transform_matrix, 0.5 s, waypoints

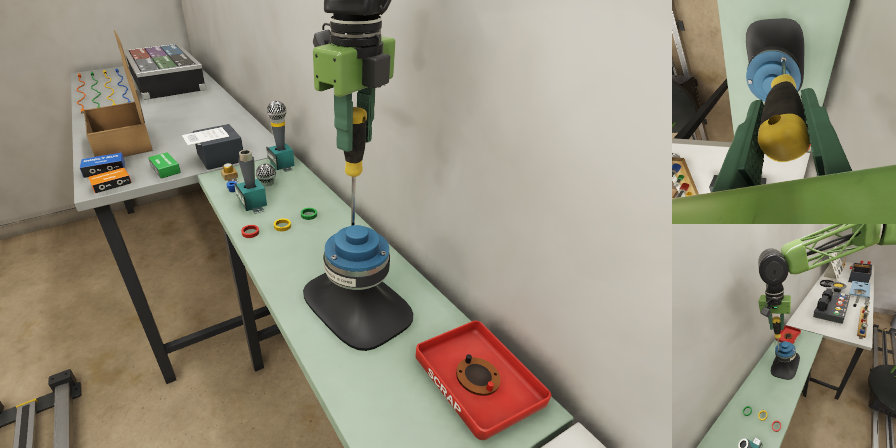R 1034 -84 278, -1 1 -100, 94 -33 -1, 32. Base. Camera 504 -286 530, 75 33 -57, 39 -92 -2
matrix: 0.332 0.943 -0.005 1.034 0.943 -0.332 0.008 -0.084 0.006 -0.008 -1.000 0.278; gripper: 0.032
base: 0.000 0.000 0.000

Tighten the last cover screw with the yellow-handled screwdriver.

matrix: 0.904 0.428 0.002 1.034 0.428 -0.904 0.005 -0.086 0.004 -0.003 -1.000 0.275; gripper: 0.000
